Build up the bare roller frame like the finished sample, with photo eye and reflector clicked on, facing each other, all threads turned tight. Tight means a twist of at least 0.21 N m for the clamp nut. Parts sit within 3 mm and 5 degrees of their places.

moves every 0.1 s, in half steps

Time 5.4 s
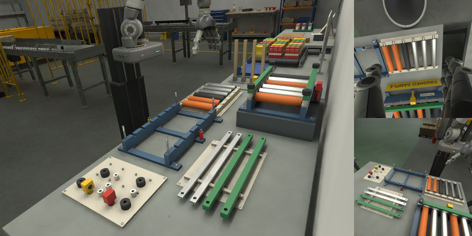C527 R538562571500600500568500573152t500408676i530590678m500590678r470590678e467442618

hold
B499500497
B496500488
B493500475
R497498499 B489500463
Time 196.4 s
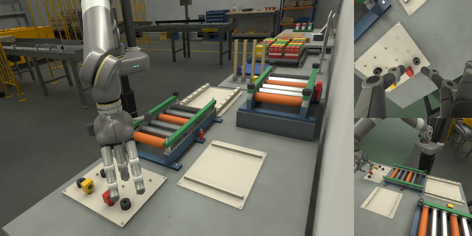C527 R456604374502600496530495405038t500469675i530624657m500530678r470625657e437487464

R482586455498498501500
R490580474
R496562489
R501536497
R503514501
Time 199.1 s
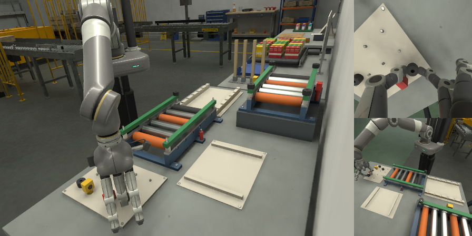C527 R455619369502600494531494405021t500476674i530609669m500520676r470608670e436503457

R512414519
R522410537i500493504r500493504
R534416554
R543432570
R550452581503498501500i500496502r500496502
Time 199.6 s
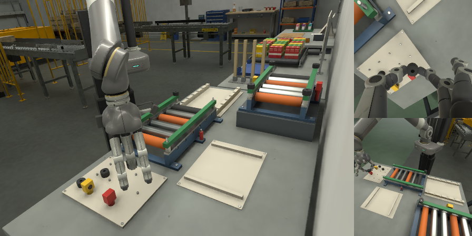C527 R463598383502600494531493405021t500476674i530601674m500520676r470600674e439481468

R552468586
R556480592501498502500
R556488593500496500500i500497501r500498501
R556492593
R556496592503498501500
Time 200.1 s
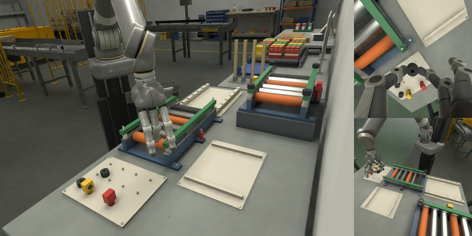C527 R477593405502600493533493406021t500476674i530596676m500520676r470598675e445466483

R558496591503498501500i500498501r500499500
R558496593502498499500
R556494593502498499500
R556496592502498499500r500498501
R558496591502496499500
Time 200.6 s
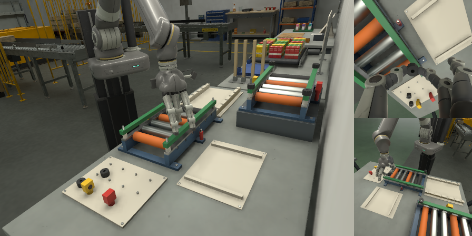C527 R495592433503600494535493407021t500476674i530595677m500520676r470596676e451458497

R558496593
R556494592501498502500
R556496592501498502500
R556496592502496499500
R556496592
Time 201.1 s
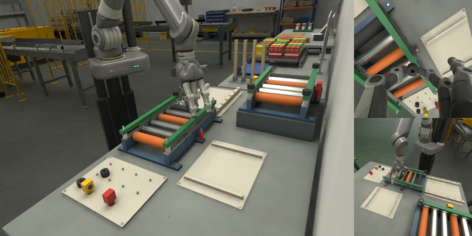C527 R510591455502600494538494408021t500476674i530595677m500520676r470594677e457454509

R556494592
R556496593500498500500
R556496593500496500500
R558496591
R555494590
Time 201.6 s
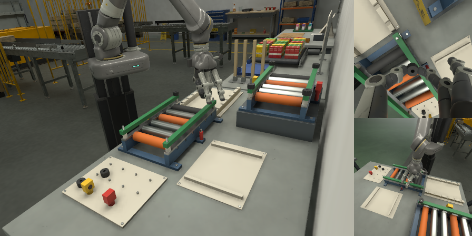C527 R526590481503600494540494408021t500476674i530595677m500520676r470594677e462452521

R552496586
R545496572
R533498553
R518498532
R506500513
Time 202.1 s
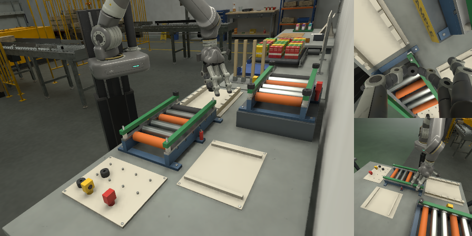C527 R537589498503600494540494408021t500476674i530595677m500520676r470594677e467453529

R501500502
hold
hold
R503514501
R507530502502500499500
